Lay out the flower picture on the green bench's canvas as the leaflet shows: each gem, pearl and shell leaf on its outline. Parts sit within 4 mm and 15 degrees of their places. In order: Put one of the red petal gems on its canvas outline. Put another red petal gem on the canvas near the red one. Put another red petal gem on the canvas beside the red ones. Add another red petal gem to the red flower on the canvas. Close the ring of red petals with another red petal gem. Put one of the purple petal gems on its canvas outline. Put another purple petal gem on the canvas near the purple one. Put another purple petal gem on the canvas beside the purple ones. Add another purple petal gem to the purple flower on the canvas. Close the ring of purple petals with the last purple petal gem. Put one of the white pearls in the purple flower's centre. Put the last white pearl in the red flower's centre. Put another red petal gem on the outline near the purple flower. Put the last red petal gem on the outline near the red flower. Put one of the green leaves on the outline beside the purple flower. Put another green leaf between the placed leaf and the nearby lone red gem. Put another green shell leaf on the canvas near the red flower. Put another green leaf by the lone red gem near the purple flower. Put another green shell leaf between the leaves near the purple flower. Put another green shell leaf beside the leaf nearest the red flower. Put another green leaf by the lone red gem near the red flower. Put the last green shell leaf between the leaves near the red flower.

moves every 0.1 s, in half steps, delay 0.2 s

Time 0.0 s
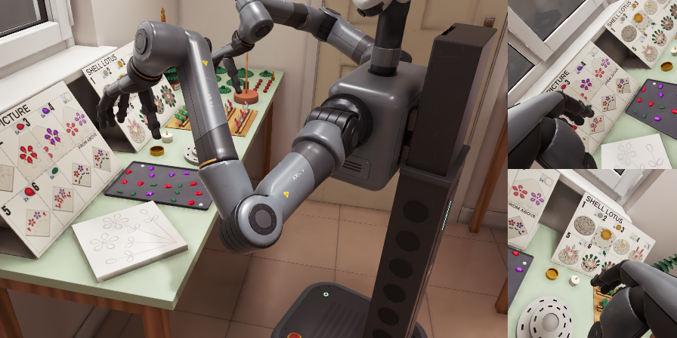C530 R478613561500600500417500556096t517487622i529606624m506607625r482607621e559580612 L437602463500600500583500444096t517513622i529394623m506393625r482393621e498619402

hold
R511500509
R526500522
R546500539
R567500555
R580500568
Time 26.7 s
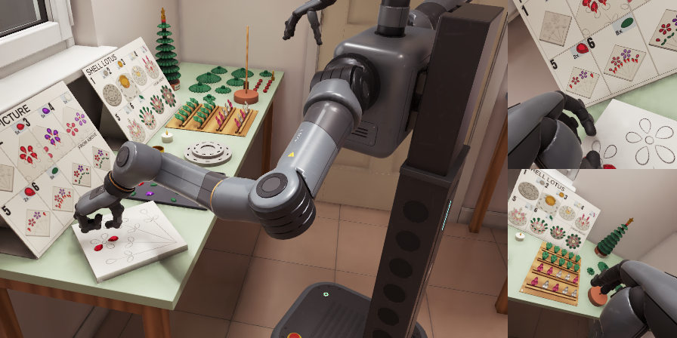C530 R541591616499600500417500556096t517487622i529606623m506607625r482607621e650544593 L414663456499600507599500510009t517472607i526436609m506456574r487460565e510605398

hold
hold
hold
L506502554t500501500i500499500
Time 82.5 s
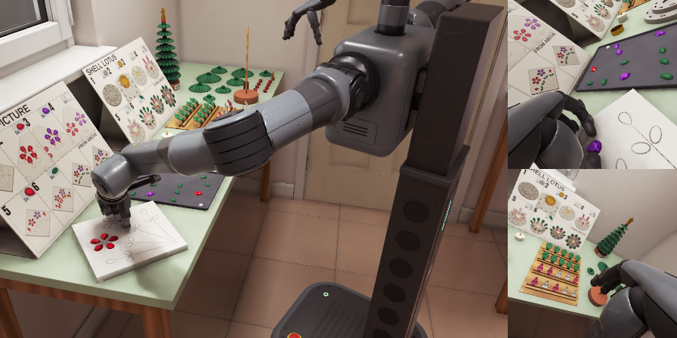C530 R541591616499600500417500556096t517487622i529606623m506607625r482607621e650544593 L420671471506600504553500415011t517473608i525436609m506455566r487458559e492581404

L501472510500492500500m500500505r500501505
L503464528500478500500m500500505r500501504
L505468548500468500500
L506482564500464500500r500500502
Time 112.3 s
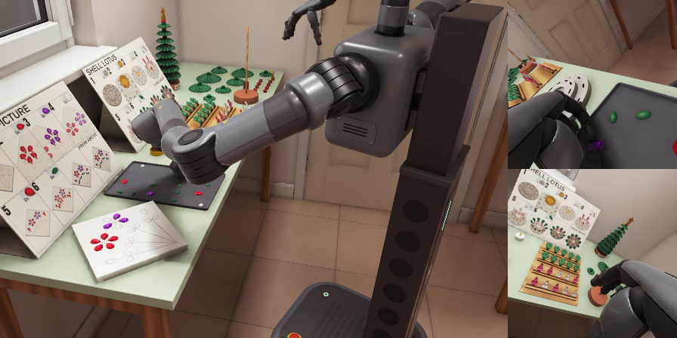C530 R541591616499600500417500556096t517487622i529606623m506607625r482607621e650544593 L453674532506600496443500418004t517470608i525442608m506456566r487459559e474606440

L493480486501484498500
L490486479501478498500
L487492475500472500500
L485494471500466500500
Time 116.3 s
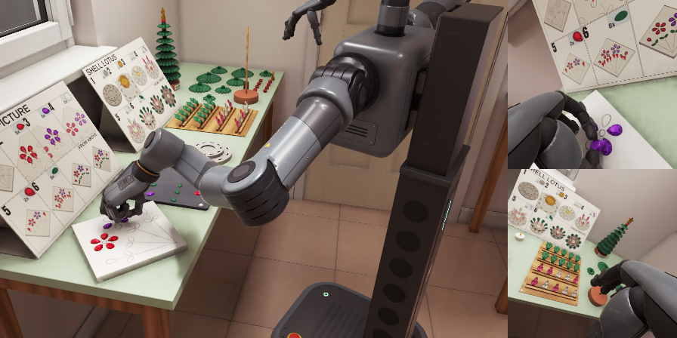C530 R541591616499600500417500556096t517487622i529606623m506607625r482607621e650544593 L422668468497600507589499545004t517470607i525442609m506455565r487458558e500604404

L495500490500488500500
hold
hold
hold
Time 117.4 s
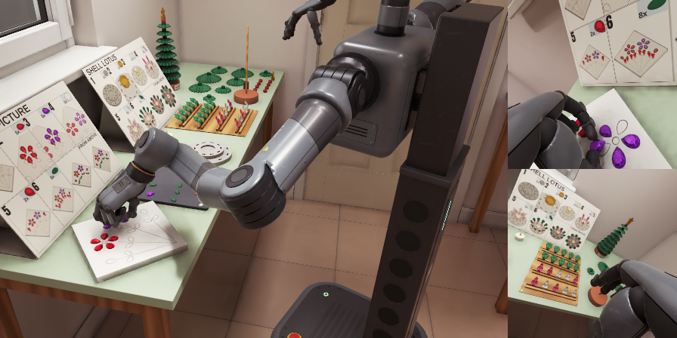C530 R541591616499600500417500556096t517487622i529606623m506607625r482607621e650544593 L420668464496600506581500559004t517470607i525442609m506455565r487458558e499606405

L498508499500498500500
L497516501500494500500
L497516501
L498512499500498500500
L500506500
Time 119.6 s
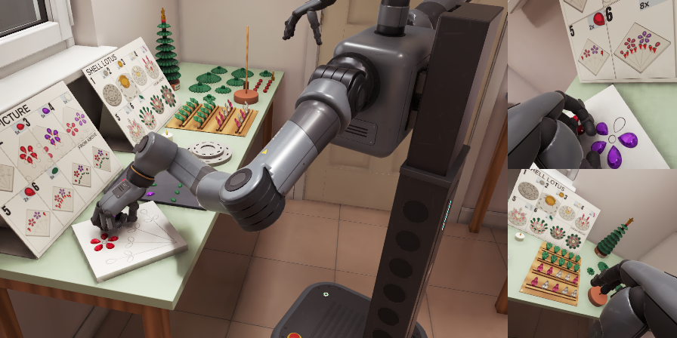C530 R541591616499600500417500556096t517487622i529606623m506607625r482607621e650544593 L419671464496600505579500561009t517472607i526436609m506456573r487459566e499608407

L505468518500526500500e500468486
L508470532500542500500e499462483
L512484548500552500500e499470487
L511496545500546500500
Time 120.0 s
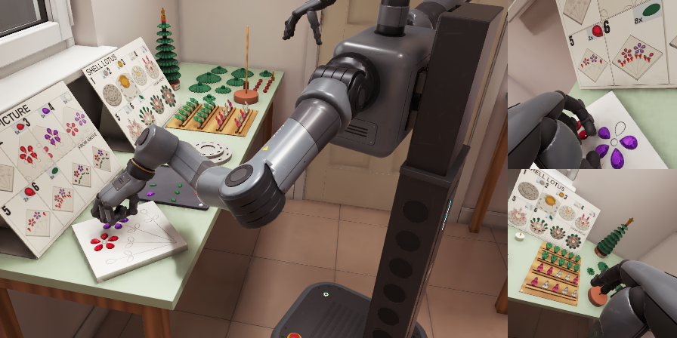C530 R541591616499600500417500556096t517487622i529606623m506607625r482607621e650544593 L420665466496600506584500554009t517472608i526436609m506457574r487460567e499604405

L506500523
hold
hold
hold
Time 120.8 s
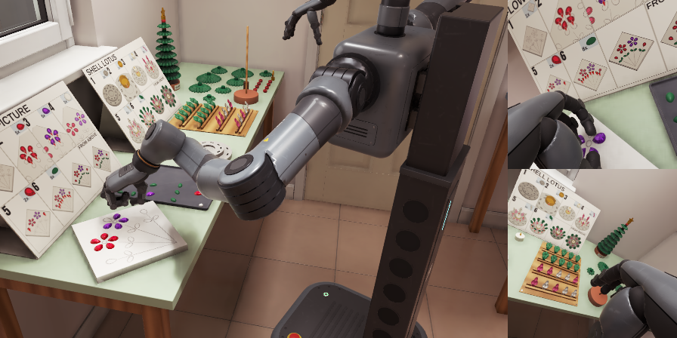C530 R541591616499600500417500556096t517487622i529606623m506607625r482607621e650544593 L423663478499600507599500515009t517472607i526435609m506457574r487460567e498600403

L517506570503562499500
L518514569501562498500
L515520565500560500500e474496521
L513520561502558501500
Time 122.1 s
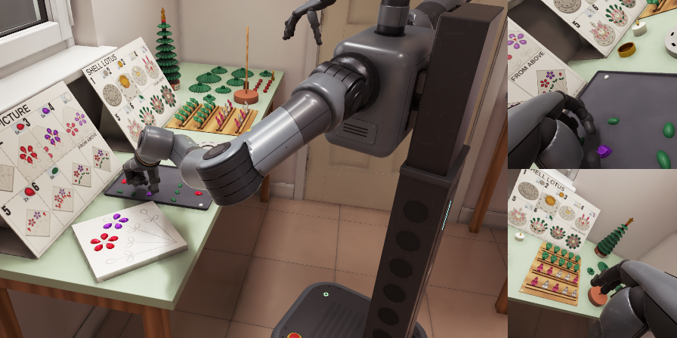C530 R541591616499600500417500556096t517487622i529606623m506607625r482607621e650544593 L429670506505600505572500431010t517472607i526434609m506457574r487460567e489599411

L503528499
L501520498
L500512500
L500508500
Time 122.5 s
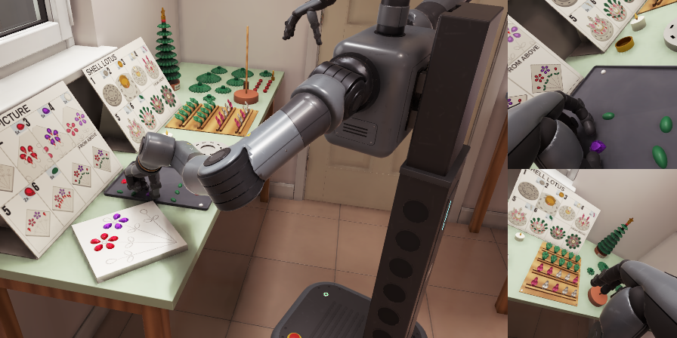C530 R541591616499600500417500556096t517487622i529606623m506607625r482607621e650544593 L429675506505600505573500431010t517472607i526434609m506457574r487460567e489602412

hold
Lt501501500
hold
hold
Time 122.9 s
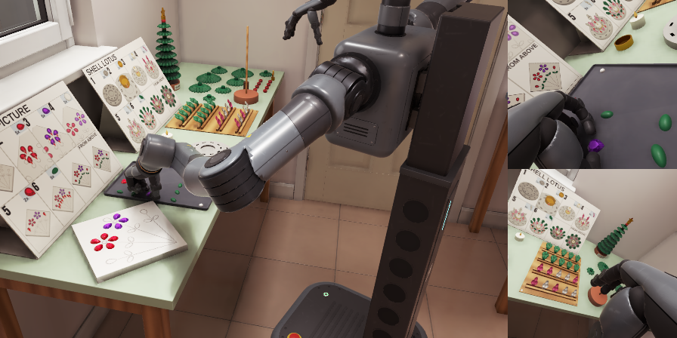C530 R541591616499600500417499556096t517487622i529606623m506607625r482607621e650544593 L429675506505600505573500431010t517473607i526434609m506457574r487460567e489603412

Lt501497501i500503500
Lt500495501i499505500
Lt500495500i499505500
Li500505500
Li500505500
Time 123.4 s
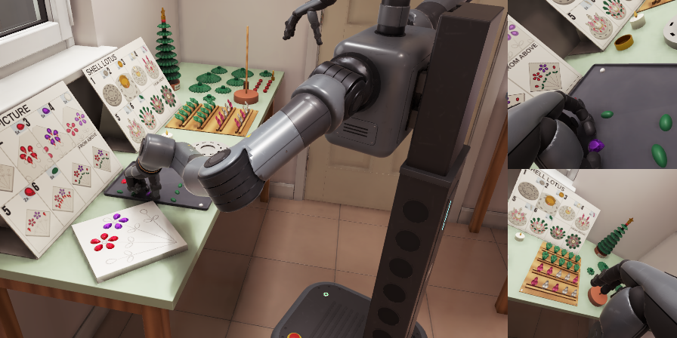C530 R541591616499600500417500556096t517487622i529606623m506607625r482607621e650544593 L429675506505600505573500431008t517472608i525437609m506457574r487460567e489603412

Li500505500
Lt500501500i500501499
Lt500498499i500503498m500500498r500500498
Lm500500497r500500497
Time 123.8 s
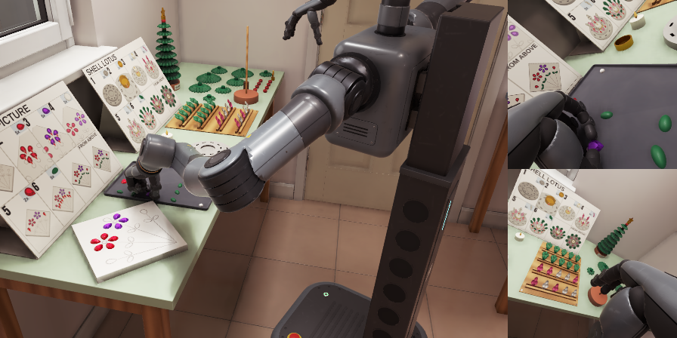C530 R541591616499600500417500556096t517487622i529606623m506607625r482607621e650544593 L429675506505600506573500431004t518469608i525441610m506457574r487460567e489603412

Lt500497499i499505498m500500497
Lm500500497r500500497
hold
Lm500500497r500500497
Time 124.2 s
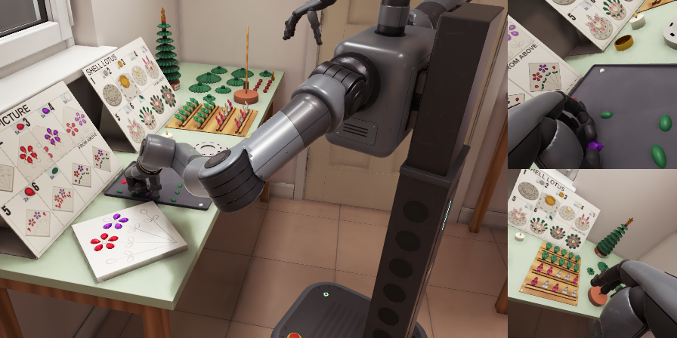C530 R541591616499600500417500556096t517487622i529606623m506607625r482607621e650544593 L429676506505600506573501431004t517470607i525442609m506456571r487460564e490603412

hold
L499502497m500500497r500500497
L499498497
L501490498
L501482498t501496499m500499498r500499499
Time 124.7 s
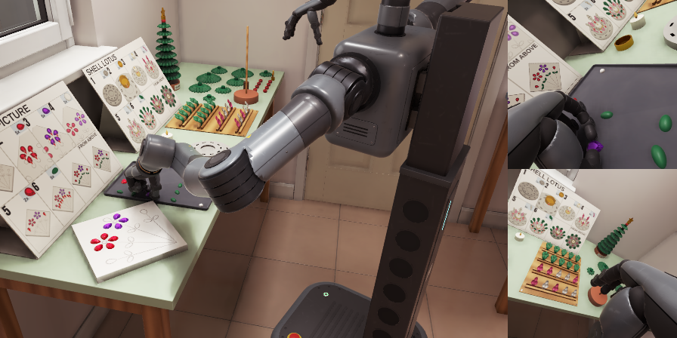C530 R541591616499600500417500556096t517487622i529606623m506607625r482607621e650544593 L429675506505600506573500431004t517470607i525442609m506456568r487460560e490603412

L499478497
L497478493498504499500
L493478486498510499500t501495498r500499499
L486480477500514500500
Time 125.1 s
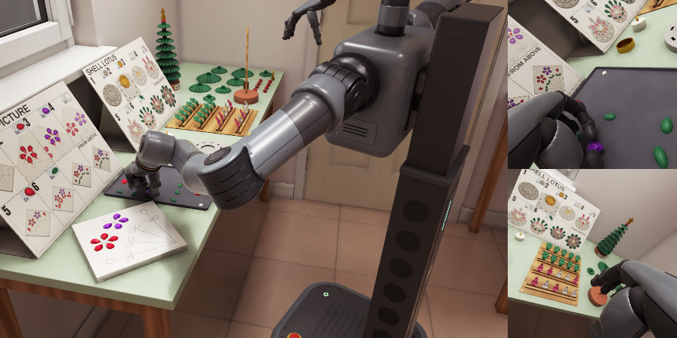C530 R541591616499600500417500556096t517487622i529606623m506607625r482607621e650544593 L429672505505600505573500431004t517470608i525443609m506456565r487459558e489601411

L480484468500520500500
L477490461500524500500
L476496460500524500500
L476498460501524498500
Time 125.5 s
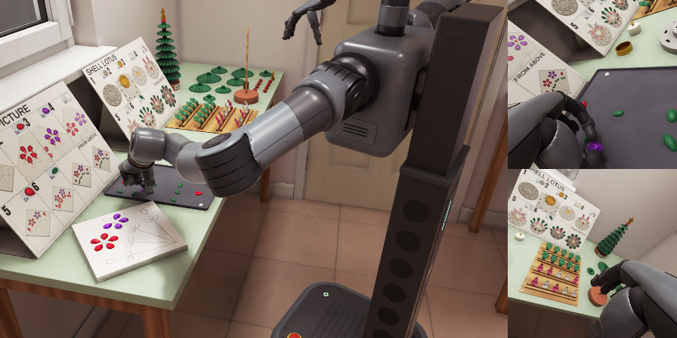C530 R541591616499600500417500556096t517487622i529606623m506607625r482607621e650544593 L426668501505600504565500424004t517470608i525443609m506455565r487458558e488592410

L476500460501524498500
L476500460500524500500
L475500458500526500500
L474498455500528500500
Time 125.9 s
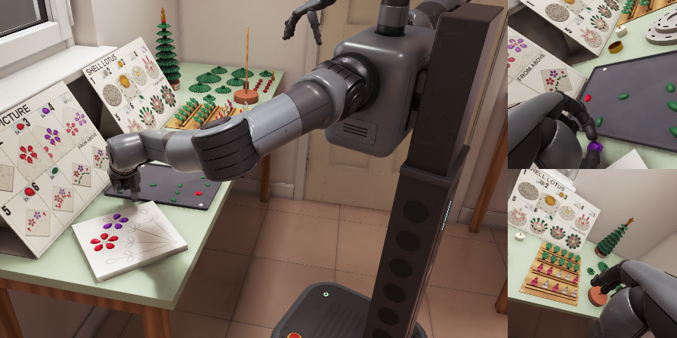C530 R541591616499600500417500556096t517487622i529606623m506607625r482607621e650544593 L421668492506600504550500414004t517470608i525443609m506455565r487458557e487586409

L471498453500532500500
L470498450500534500500
L471498453500530500500e485516519
L476500460500524500500
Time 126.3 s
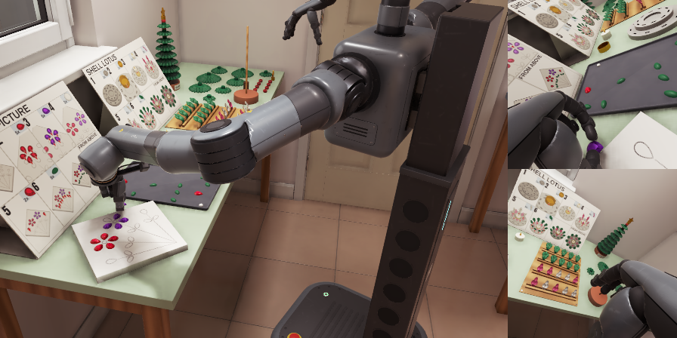C530 R541591616499600500417500556096t517487622i529606623m506607625r482607621e650544593 L415668482507600502532500405004t517470608i525443609m506455565r487458557e486589411

L484500473500518500500
L491500485500510500500
L495500492
L499500497
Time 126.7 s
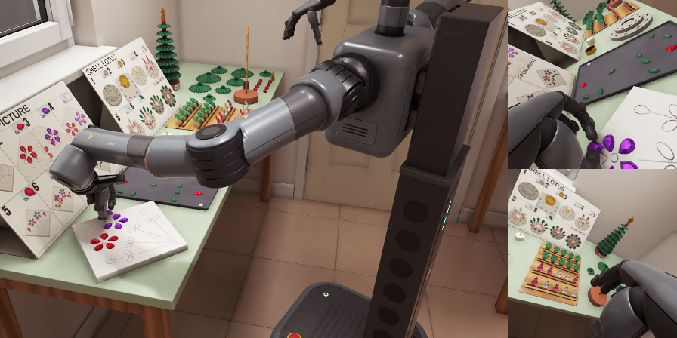C530 R541591616499600500417500556096t517487622i529606623m506607625r482607621e650544593 L411668473507600501513501401004t517470608i525443609m506455565r487458557e484592414

hold
hold
L500508500497502501500
L500514500
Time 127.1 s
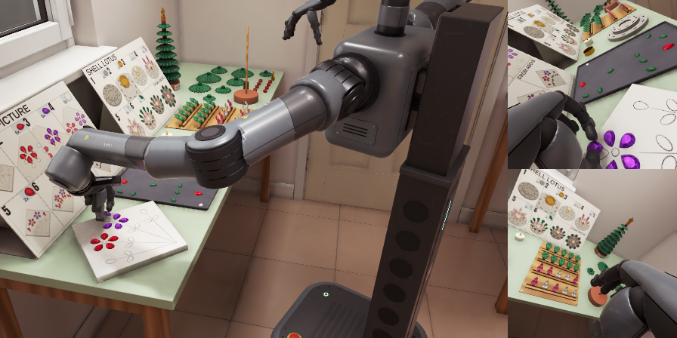C530 R541591616499600500417500556096t517487622i529606623m506607625r482607621e650544593 L410668472507600501512501401004t517470608i525443609m506455565r487458557e484593415

L499514502500500500500
L500512500
L500508500
L500504500
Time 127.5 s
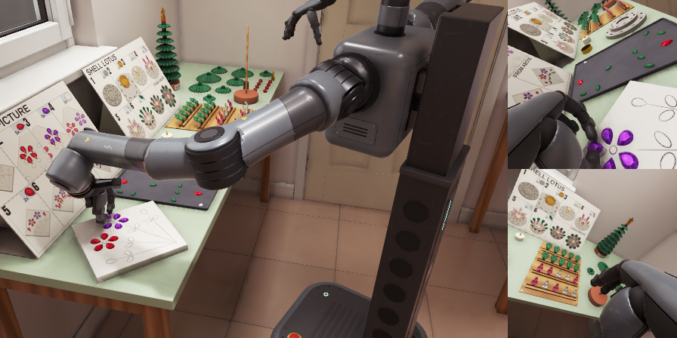C530 R541591616499600500417500556096t517487622i529606623m506607625r482607621e650544593 L410670472507600500511500401004t517470608i525443609m506455565r487458557e483594415

hold
hold
Li500503499
Lt501499500i500501500
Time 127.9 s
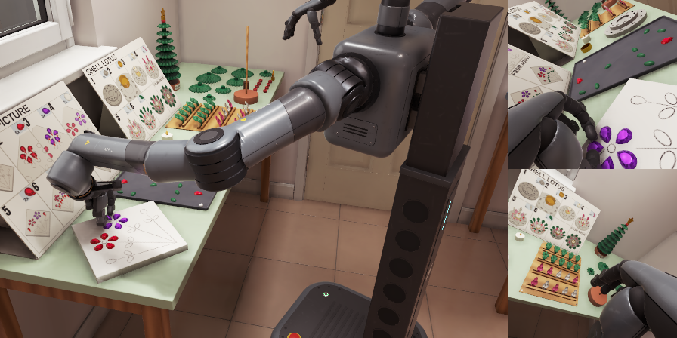C530 R541591616499600500417500556096t517487622i529606623m506607625r482607621e650544593 L410671473507600501511500401004t517470608i525443609m506455565r487458557e483595416

Lt500501500i500499500
Lt500502500
Lt499503500i500498500
Lt500504500i501494500m500501503r500501503
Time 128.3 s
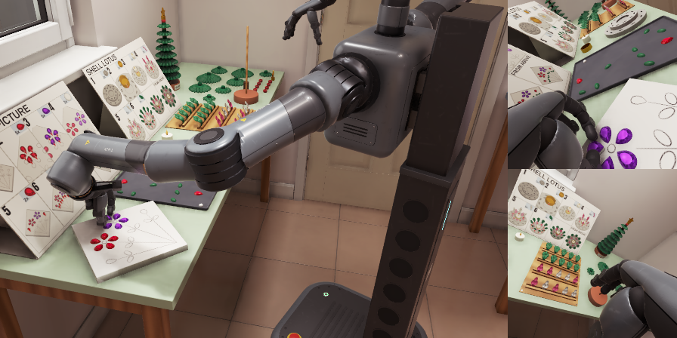C530 R541591616499600500417500556096t517487622i529606623m506607625r482607621e650544593 L410671473507600501511500401005t517470608i525442609m506455565r487458557e483595416

Lt500501500m500500506r500501505
Lt500499500m500501507r500502506
Lm500500506r500501505
L500496500t500499500m500500504r500501504
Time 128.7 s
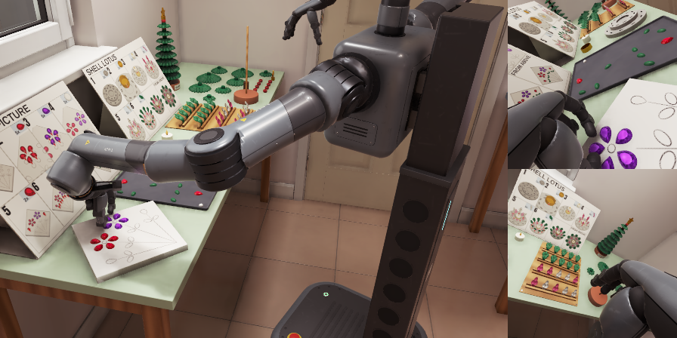C530 R541591616499600500417500556096t517487622i529606623m506607625r482607621e650544593 L410671473507600500511500401010t517473608i525437609m506456569r487459561e483595416

L500490500r500500503
L500484500
L502478504500498500500m500500501
L504472519500486500500
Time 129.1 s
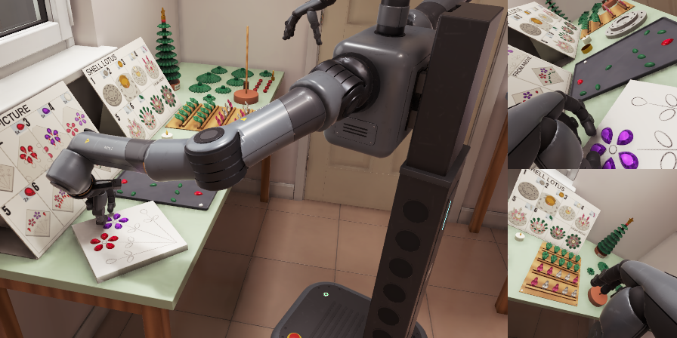C530 R541591616499600500417500556096t517487622i529606623m506607625r482607621e650544593 L410670473507600500511500401009t517472608i526436609m506456574r487460566e483594415

L506468542500470500500
L510480569498458499500
L511494583498454499500
L507498559502470501500
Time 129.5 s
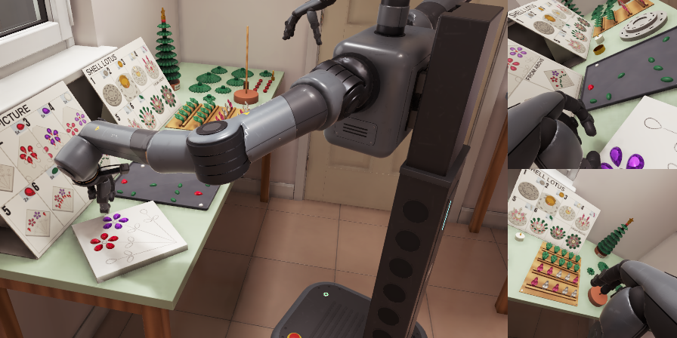C530 R541591616499600500417500556096t517487622i529606623m506607625r482607621e650544593 L411664479507600501526499404009t517472608i526436609m506456575r487460567e484590413

L504500524
L501500503502498501500
hold
hold
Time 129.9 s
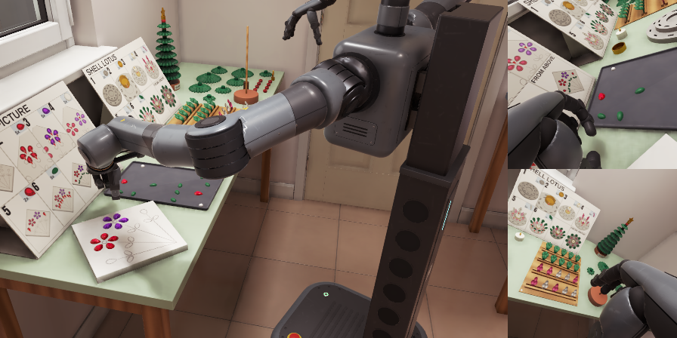C530 R541591617499600500417500556096t517487622i529606623m506607625r482607621e650544593 L412663489506600503543500410009t517472608i526436609m506456575r487460567e484588413

L504502545498478499500t500498500i500502500
L510502592498458499500t501498499i500502499m500500499
L515500617500450500500t500500499i500501500m500500499
L514498619501448503500t501498499i500502499r500500499
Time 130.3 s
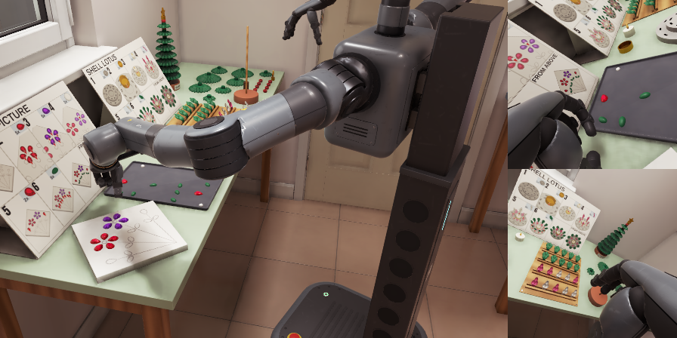C530 R541591616499600500417500556096t517487622i529606623m506607625r482607621e650544593 L412664495507600503553499415008t517471608i525437609m506456575r487460567e483588414

L513504620501446503500t500500501i500501500m500500501r500500501
L513512620501446503500t500499500r500499500
L512520615501446503500i500499500r500500501
L512520607501446503500
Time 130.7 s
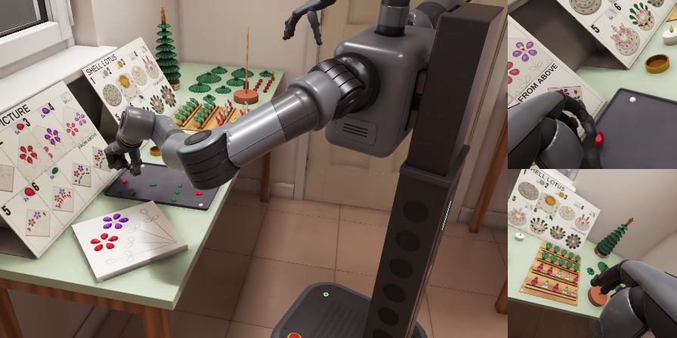C530 R541591616499600500417500556096t517487622i529606623m506607625r482607621e650544593 L415664520505600505580499441006t518470607i525438609m506456575r487460567e479599424

L511520586502454501500
L508520562500464500500
L504512531499480502500
L502504511
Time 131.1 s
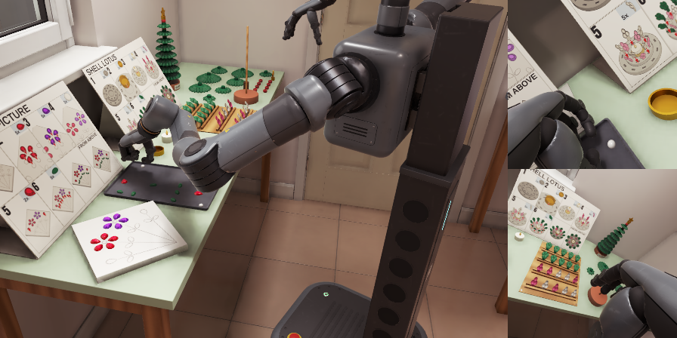C530 R541591617499600500417500556096t517487622i529606623m506607625r482607621e650544593 L417668540503600507595499469006t518469607i525438609m506456575r487460567e477614445

hold
hold
L500514500
L500528500500498500500
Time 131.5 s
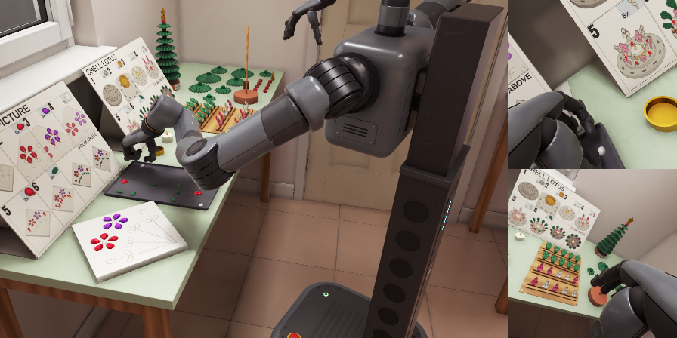C530 R541591616499600500417500556096t517487622i529606623m506607625r482607621e650544593 L417670544502600507598500478006t518469607i525438609m506456575r487460567e477617451

L503528499
L501520498
L500514500
L500508500
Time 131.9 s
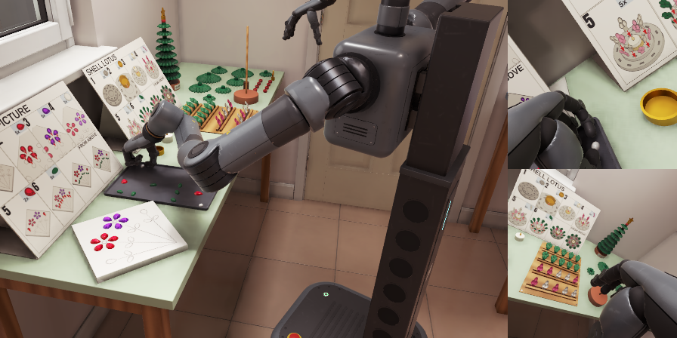C530 R541591616499600500417500556096t517487622i529606623m506607625r482607621e650544593 L418675544502600507598500479006t518469607i525438609m506456575r487460567e478619452

Lt500500501
L500506500i500500501
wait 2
Lt500496501i500505501
Li500505500
Li500505500
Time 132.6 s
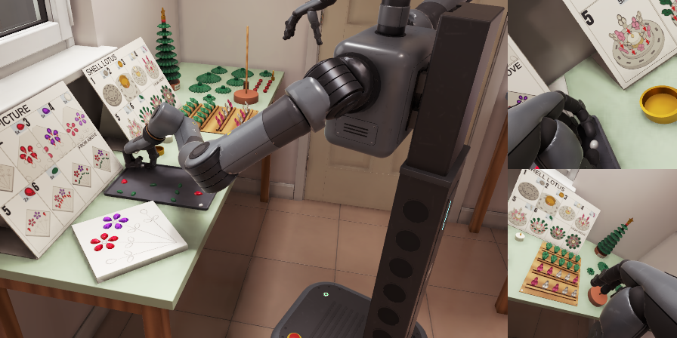C530 R541591616499600500417500556096t517487622i529606623m506607625r482607621e650544593 L417676544501600507598500479005t517469607i525438609m506456575r487460567e478619452

Lt500497500i500505500
Li500505500
Lt500502500i500501500r500500499
Lt500500499i500501498m500500498r500500498
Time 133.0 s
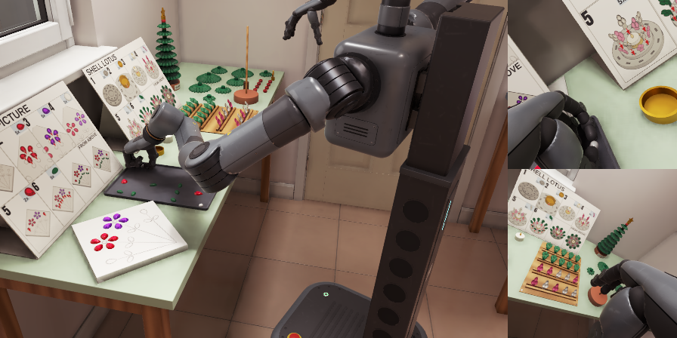C530 R541591616499600500417500556096t517487622i529606623m506607625r482607621e650544593 L417676544501600507598500479000t517466607i525443609m506456575r487460567e478619452

Lm500500497r500500497
Lt500498500i500502499r500500497
Lm500500497
hold
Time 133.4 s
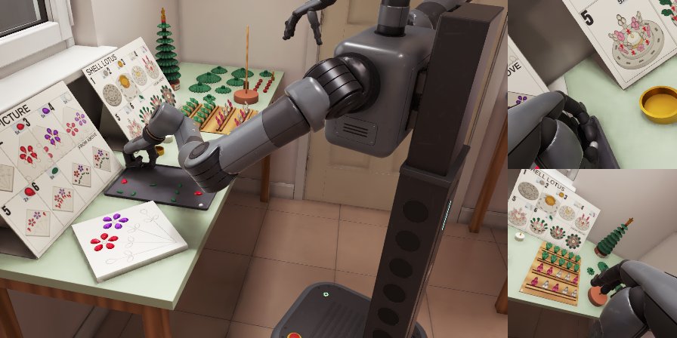C530 R541591616499600500417500556096t517487622i529606623m506607625r482607621e650544593 L417676544501600507598500479000t517466607i525444608m506456573r487460565e478619452

hold
L501504498i500503499m500500499r500499499
hold
L501500498
L501496498
L501492498
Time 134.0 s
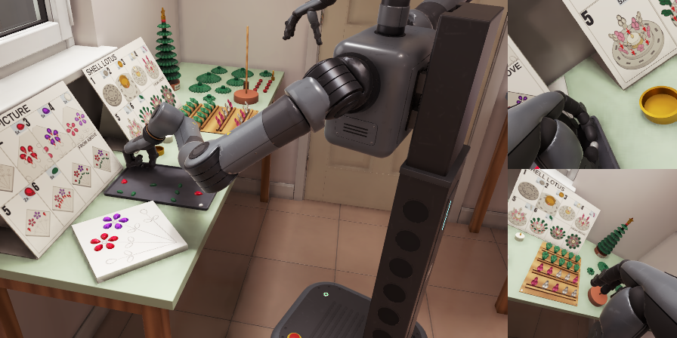C530 R541591616499600500417500556096t517487622i529606623m506607625r482607621e650544593 L417676544501600507598500479000t517466607i525444609m506456570r487459563e478619452

L500488496
L499486490
L498484482500498500500
L499484473
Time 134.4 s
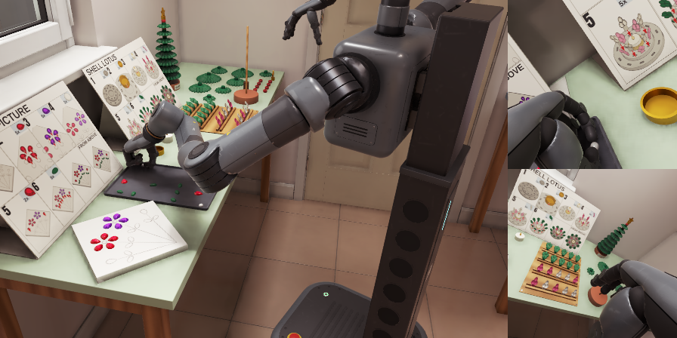C530 R541591616499600500417500556096t517487622i529606623m506607625r482607621e650544593 L418674543502600507598500479000t517467608i525444609m506456570r487459563e478619451

L499486464500496500500e498486466
L500486455500496500500
L498488448500494500500
L498490444500494500500
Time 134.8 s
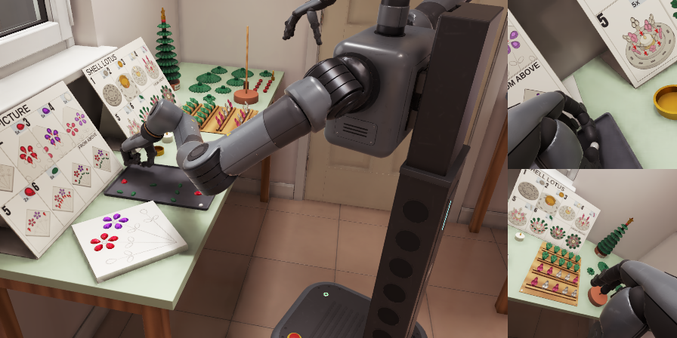C530 R541591616499600500417500556096t517487622i529606623m506607625r482607621e650544593 L417671538501600507598500480000t517467608i525444609m506456570r487459563e478617446

L499490440500494500500
L499494440498494499500
L497496438498494499500
L497498438500494500500
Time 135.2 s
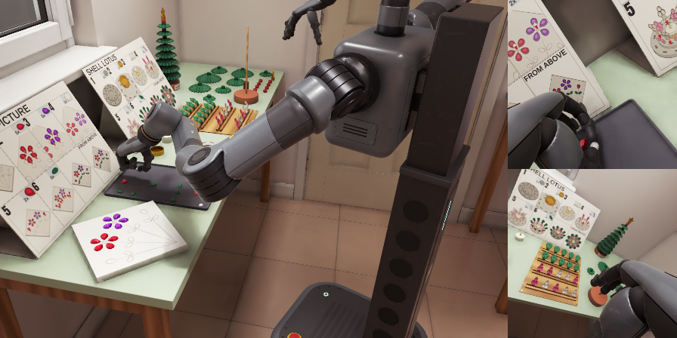C530 R541591616499600500417500556096t517487622i529606623m506607625r482607621e650544593 L417668526501600507599500485000t517467608i525444609m506456570r487459563e480614435

L499500440500494500500
L499500440500494500500e514474457
L499502440500494500500
L499500440498494499500
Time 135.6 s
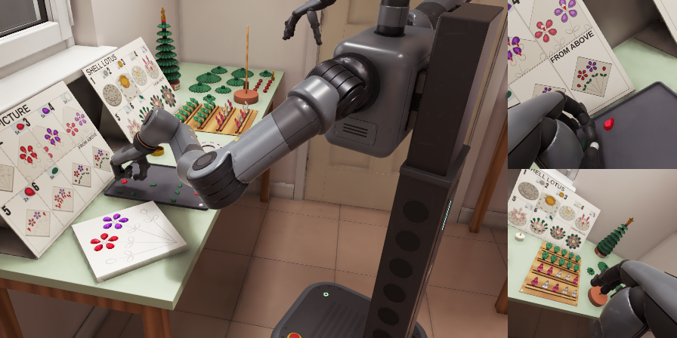C530 R541591616499600500417500556096t517487622i529606623m506607625r482607621e650544593 L417668512500600507599500489000t517467608i525444609m506456570r487459563e483611425

L499500440499494497500
L497500438500494500500
L499502440500494500500
L499500440500494500500
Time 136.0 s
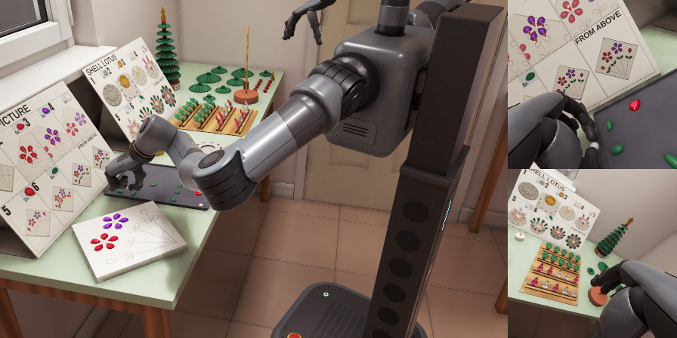C530 R541591616499600500417500556096t517487622i529606623m506607625r482607621e650544593 L416668499501600507600500494000t517467608i525444609m506456570r487459563e487605416

L499500440500494500500
L498500441498494499500e518462469
L498500441498494499500e515458474
L498500444500494500500e515462476
